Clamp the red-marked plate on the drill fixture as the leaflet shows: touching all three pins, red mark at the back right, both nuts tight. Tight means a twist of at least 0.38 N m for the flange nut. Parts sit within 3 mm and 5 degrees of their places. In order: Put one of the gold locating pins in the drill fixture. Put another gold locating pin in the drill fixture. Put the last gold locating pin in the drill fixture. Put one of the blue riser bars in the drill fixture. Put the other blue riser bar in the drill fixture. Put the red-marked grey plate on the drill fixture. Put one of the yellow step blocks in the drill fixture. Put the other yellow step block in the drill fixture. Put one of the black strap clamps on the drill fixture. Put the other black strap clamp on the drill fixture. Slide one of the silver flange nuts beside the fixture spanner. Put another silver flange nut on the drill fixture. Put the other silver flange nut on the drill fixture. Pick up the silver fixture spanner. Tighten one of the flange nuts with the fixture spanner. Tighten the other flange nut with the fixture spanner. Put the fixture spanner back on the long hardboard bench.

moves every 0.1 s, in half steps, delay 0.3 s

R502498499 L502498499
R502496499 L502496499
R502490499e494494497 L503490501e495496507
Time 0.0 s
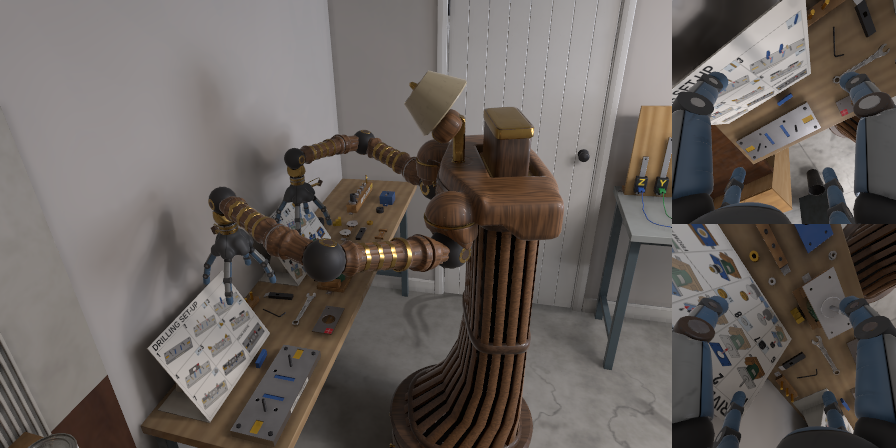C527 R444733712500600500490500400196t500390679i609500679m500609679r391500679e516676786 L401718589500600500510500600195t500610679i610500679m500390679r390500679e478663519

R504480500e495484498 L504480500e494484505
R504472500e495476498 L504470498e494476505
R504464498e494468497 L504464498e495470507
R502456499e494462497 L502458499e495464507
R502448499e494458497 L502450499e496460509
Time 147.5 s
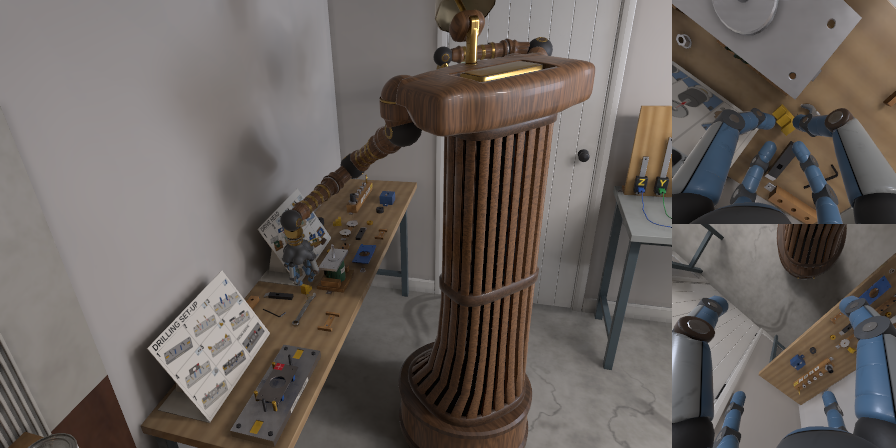C527 R607667814500600500406500533196t500390679i609500679m500609679r391500679e711599813 L441782681505599513588502453042t500531679i531500679m500470679r469500679e501690751

L502522499
L502512499
hold
hold
Lt500498500i497500500m500503500r504500500
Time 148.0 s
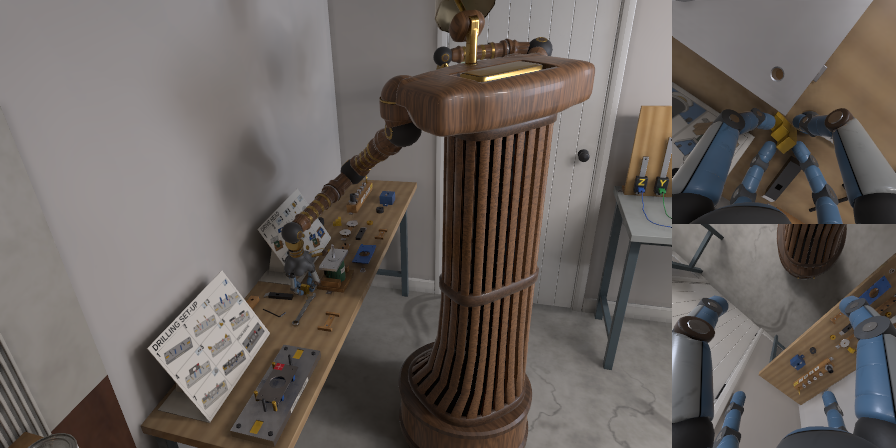C527 R607667814500600500406500533196t500390679i609500679m500609679r391500679e711599813 L441792681505599515587503451042t500531679i531500679m500470679r469500679e501695747

Lt500495500i495500500m500505500r506500500
Li495500500m500506500r506500500
Lt500495500i495500500m500506500r506500499
Lt500495500i494500500m500506500r506500499
Lt500495500i494500500m500506500r506500500
Lt500495500i494500500m500506500r501500500
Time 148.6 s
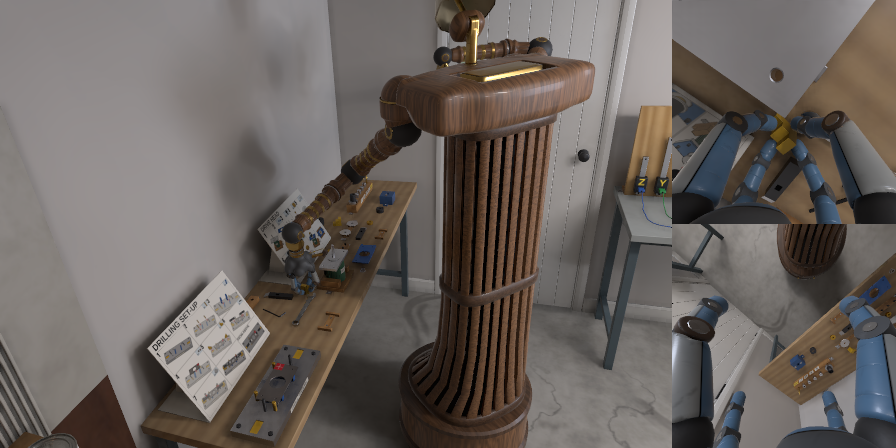C527 R607667814500600500406500533196t500390679i609500679m500609679r391500679e711599813 L441792681505599515587503451031t500526679i527500679m500475679r475500679e501695747

Lt500495500i498499499m500501499r500500499
Lt500499500i497499499m500503499r504500499
Lt500496497i490499495m500510495r512500495
Lt500492495i484500492m500517492r518500492
Lt500488493i479500489m500521488r521500488
L501502497t500489494m500520489r521499489
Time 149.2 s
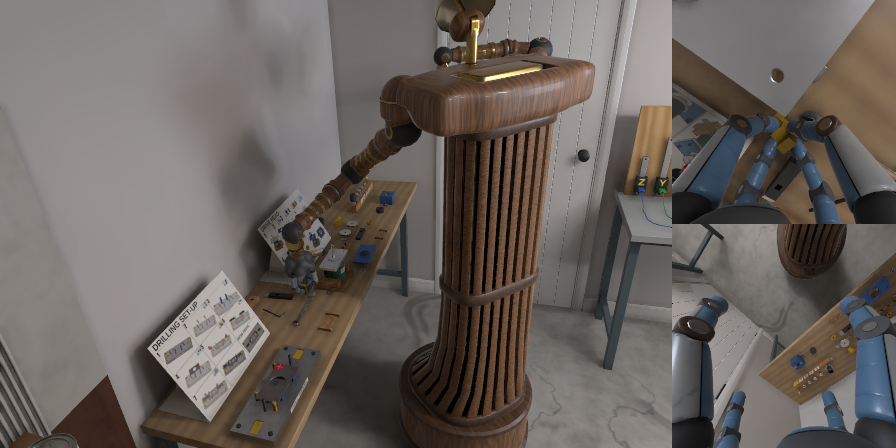C527 R607667814500600500406500533196t500390679i609500679m500609679r391500679e711599813 L441792681505599515587503451022t500520679i524500680m500478680r476500680e501695747

Li480499490r520499489
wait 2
L501482497
L501460493497498499500e496482513
L500442478496480497500e480468513
L499438460496460497500e461462507
L500456439495444496500e447464494
L501478428494432492500e439468482
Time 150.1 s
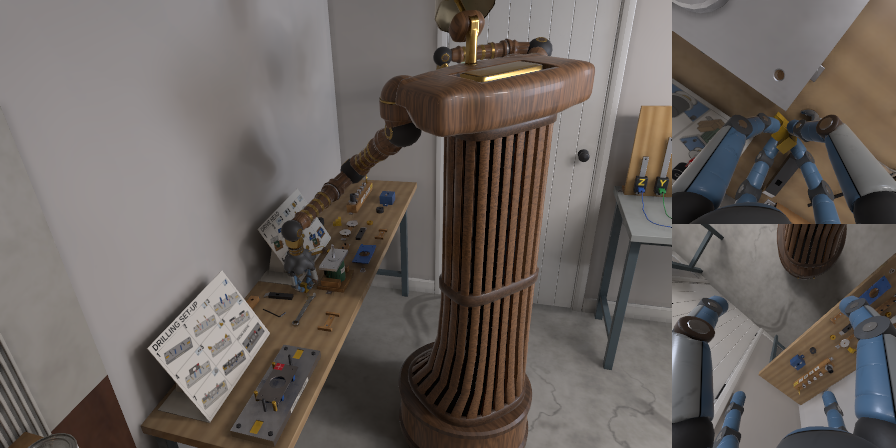C527 R607667814501600500406501533196t500390679i609500679m500609679r391500679e711599813 L441786680505599514588502453019t500520678i522501679m500481679r478501679e499692749

L502490425494428492500e438470476
L502494425493428495500e439472473
L500492426494428497500e439472469
L502492425494428497500e441474465
L502492425494428497500e442472462
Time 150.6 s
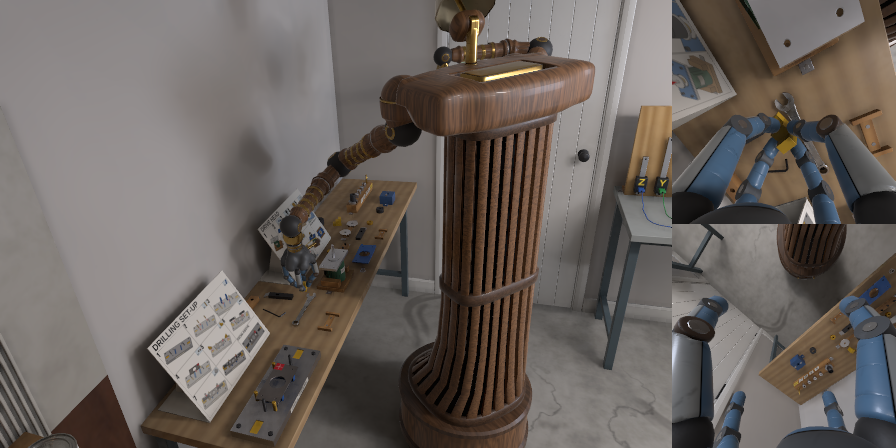C527 R607667814500600500406500533196t500390679i609500679m500609679r391500679e711599813 L441778664503599512600496505019t500520678i522501679m500481679r478501679e485684745

L503492427494428497500e443470460
L503490427495428498500e446470456
L502490425495428498500e448472452
L502492425495428498500e448472448
L502492425496428500500e452472446
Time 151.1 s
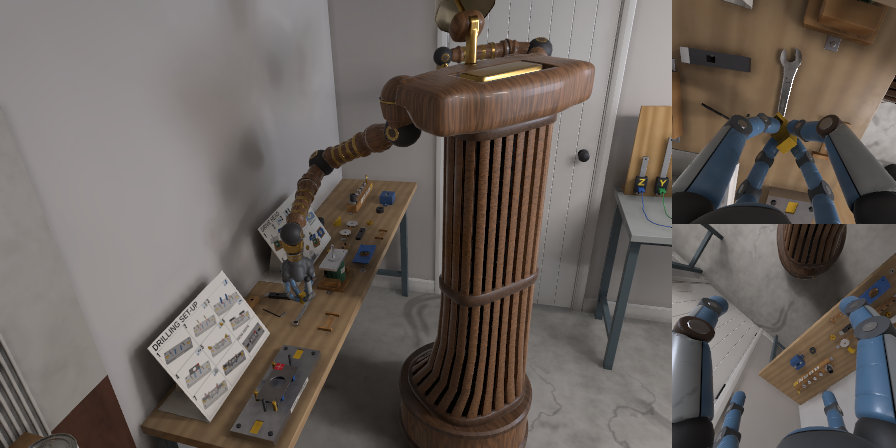C527 R607667814500600500406500533196t500390679i609500679m500609679r391500679e711599813 L441777643500600507572495569019t500520678i522501679m500481679r478501679e468677733

L503490427496428502500e455472444
L503490427496430502500e456470442
L504492426496430502500e460472440
L504490426497428504500e463472438
L503490427497428504500e465468437
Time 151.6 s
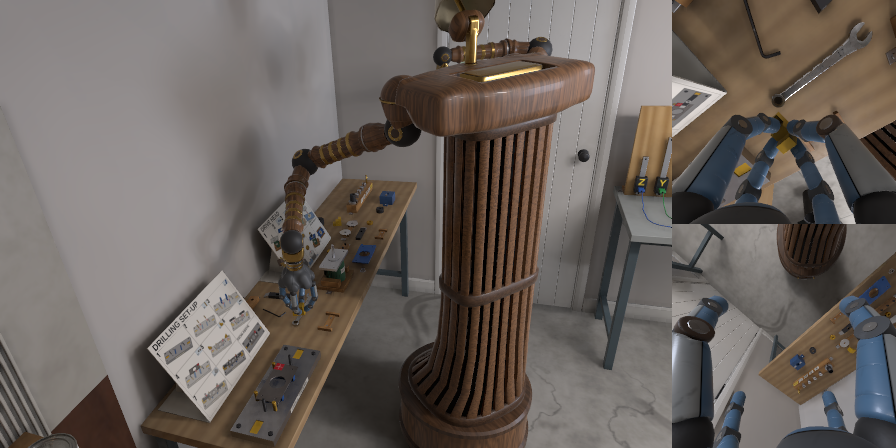C527 R607667814500600500406500533196t500390679i609500679m500609679r391500679e711599814 L441775622497600503510497599019t500520678i522501679m500481679r478501679e453669717

L503492427497428504500e469468435
L503492427498428505500e472470433
L503492427498428505500e476472431
L504500426501428506500e481480429
L504512433501432506500e487486430
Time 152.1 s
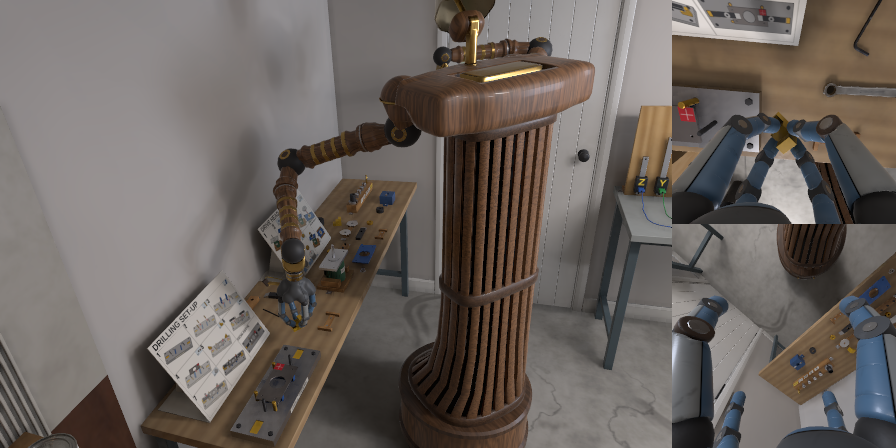C527 R607667814500600500406500533196t500390679i609500679m500609679r391500679e711599814 L442774599494600498437498578019t500520678i522501679m500481679r478501679e441659692

L504536455500456504500e497508450
L502550481499482503500e505526479
L503536496498494501500e505522497
hold
L503496501498502501500
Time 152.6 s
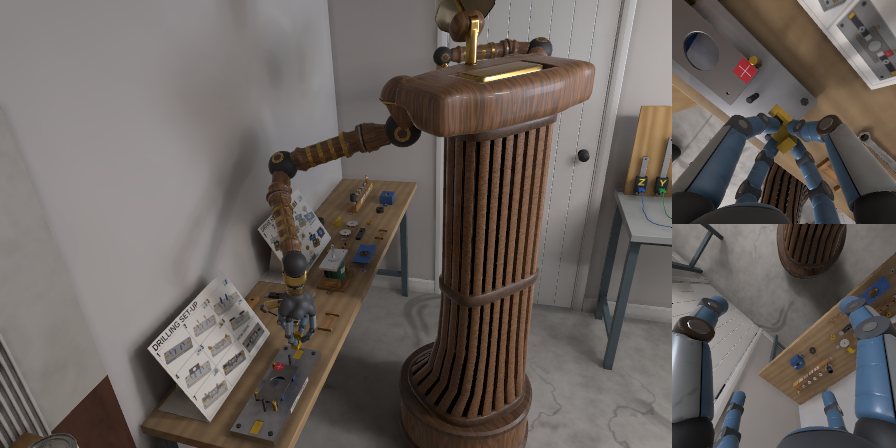C527 R607667814500600500406500533196t500390679i609500679m500609679r391500679e711599814 L442778583492600495406494534019t500520678i522501679m500481679r478501679e438657676

hold
hold
hold
hold
hold
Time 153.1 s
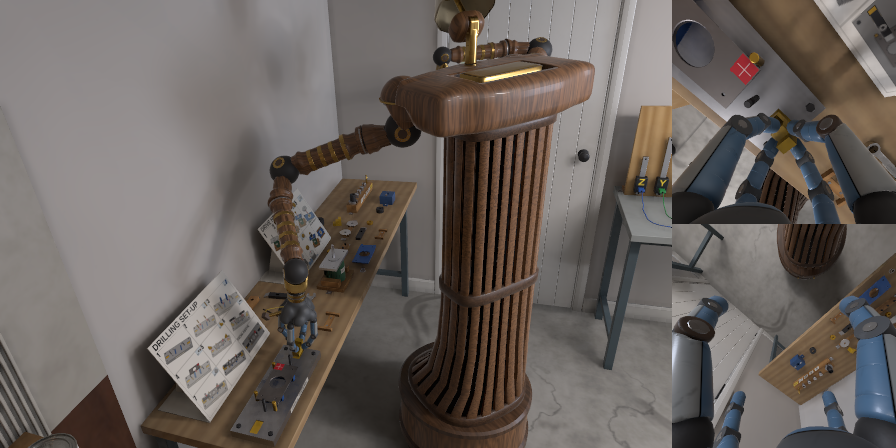C527 R607667814501600500406501533196t500390679i609500679m500609679r391500679e711599814 L442783583492599494406494532019t500520678i522501679m500481679r478501679e438661676

L504496503
L505496502
hold
hold
hold
